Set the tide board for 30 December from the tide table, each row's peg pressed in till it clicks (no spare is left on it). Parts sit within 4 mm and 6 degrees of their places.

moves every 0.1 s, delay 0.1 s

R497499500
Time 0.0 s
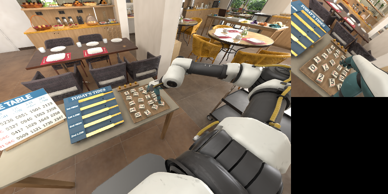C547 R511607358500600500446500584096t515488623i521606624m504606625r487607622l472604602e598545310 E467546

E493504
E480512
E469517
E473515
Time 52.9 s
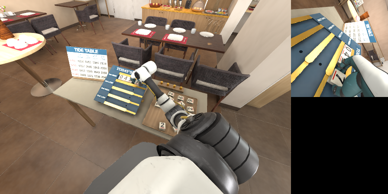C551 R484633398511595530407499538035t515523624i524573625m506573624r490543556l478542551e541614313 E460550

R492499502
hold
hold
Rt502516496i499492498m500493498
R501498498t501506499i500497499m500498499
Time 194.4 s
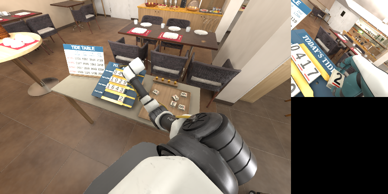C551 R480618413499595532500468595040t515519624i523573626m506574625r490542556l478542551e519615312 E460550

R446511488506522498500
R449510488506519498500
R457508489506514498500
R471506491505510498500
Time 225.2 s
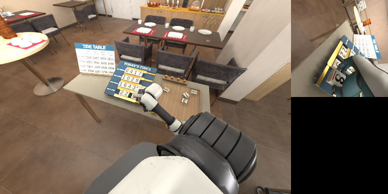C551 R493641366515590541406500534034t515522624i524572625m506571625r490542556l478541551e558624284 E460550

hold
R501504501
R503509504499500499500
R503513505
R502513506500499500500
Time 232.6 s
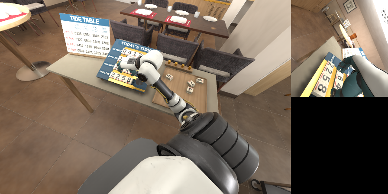C555 R478600366484590540407473524050t514514624i524579625m506580625r490540566l479539560e559610305 E460550

R500501498501500500500
hold
hold
hold
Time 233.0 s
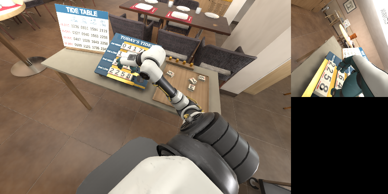C556 R480596364484590541407473524050t514514624i524579625m506580625r490540566l479539560e563608306 E460550

hold
R499500500t501501500i500499500m500499500
R502497505499501500500t501505500i500495500m500495500
R506493511499504500500
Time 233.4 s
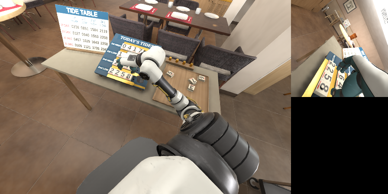C556 R480597364484590541407473524050t515514624i524579625m506579625r490540566l479539560e563609306 E460550

R513489523498507499500t500505500i500495500m500495500
R520485534497510498500t500504500i500495500m500495500
R529480545495514498500t500504500i500495500m500495500
R535478550495517499500t500504500
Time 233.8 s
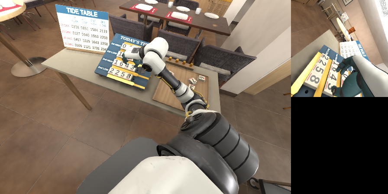C556 R487593375490592539410475535037t515520624i524572625m506573625r490540566l479539560e568601312 E460550

R539479553495518499500i500499500
R542481552495519499500t500510498i499495499m500495498r500501498l500500498
R545484550494519500500t500504499i500498499m500498499r500501500l501500500
R547486548494519501500t500499500i500501500m500501500r500500501
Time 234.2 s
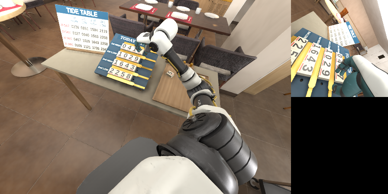C556 R503585396500595532422480559026t515527624i523568625m506568624r490540565l478539559e572588320 E460550

R550489547494519501500l500500501
R553493545494519501500i500502501m500502501
R554499542493520502500
R555505539493520503500
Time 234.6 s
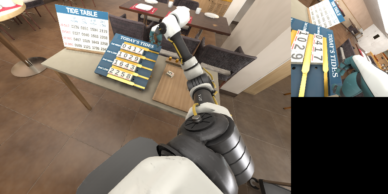C556 R524582415505597522441485579031t515524624i524570625m506570625r490540566l478539560e569581325 E460550

R554515535493519503500
R551524531493518503500
R548535526493517503500
R543542521494515503500
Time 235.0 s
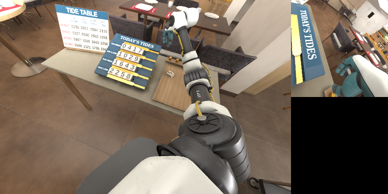C556 R546589429504600509464493593031t515524624i523570625m506570625r490540566l478539560e564577330 E460550

R536546515495513503500
R528543510496510502500
R518533504497507501500
R509522501498504500500
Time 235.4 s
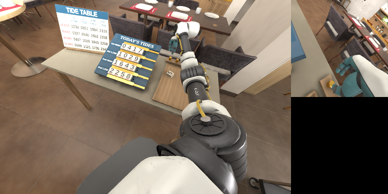C556 R560607435500600501481499598031t515524624i523570625m506570625r490540566l478539560e559575332 E460550

R504510499
R500503498
R499499497
hold
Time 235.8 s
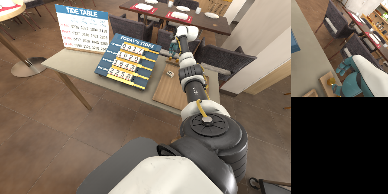C556 R562612436500600500483500599031t515524624i523570625m506570625r490540566l478539560e556574333 E460550

hold
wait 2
R500497496
hold
R500497496
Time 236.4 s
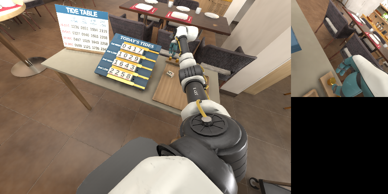C556 R562611435500600500483500599031t515524624i523570625m506570625r490540566l478539560e557575333 E460550

hold
hold
hold
R500501497
R500505497
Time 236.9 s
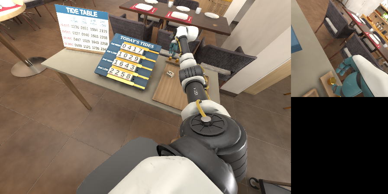C556 R562611435500600500483500599031t515524624i523570625m506570625r490540566l478539560e557575333 E460550

R500510498
R500513498501501500500
R499514498
R499514497
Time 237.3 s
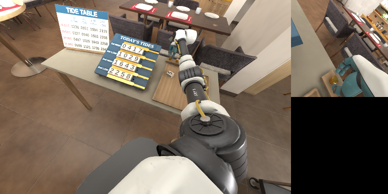C556 R562616435500600500484500599031t515524624i523570625m506570625r490540566l478539560e557576332 E460550

R500510497
R500506497
hold
hold
